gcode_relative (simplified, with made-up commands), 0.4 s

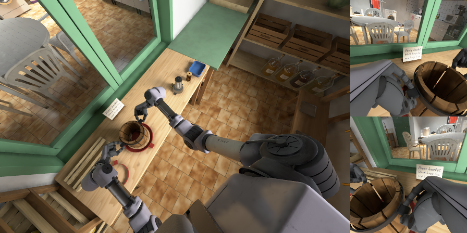R 552 -50 154, -41 53 -74, 87 48 -14, 8, tips 15 30 124, 22 61 125, 5 45 63, -12 42 56, -28 40 51. L 491 137 155, 0 -67 -74, -98 -15 14, 7, tips 15 -31 123, 22 -63 124, 5 -45 62, -12 -43 56, -28 -40 51. Base. Head -41 68. Camera 203 -38 876, 28 -25 -93, -66 -75 0

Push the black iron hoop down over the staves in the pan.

T1 G91 G1 X-0.4 Y0.3 Z-9.1 A-0.5 B0.3 C-0.1 S0.0
T2 G91 G1 X0.5 Y0.1 Z-9.1 A0.0 B0.0 C0.0 S0.0
